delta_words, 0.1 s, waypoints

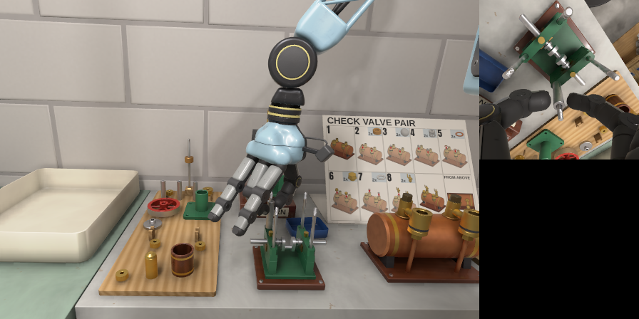R 71 262 520, -7 100 -4, -68 -8 -73, 20, tips 0 -23 158, 30 123 158, 0 20 160, -30 122 160. Base. Camera 376, 1 29 96, 100 -4 0

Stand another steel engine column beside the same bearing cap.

R up 30 open 1t500500500i500500500m500500500r500504496 B499500500
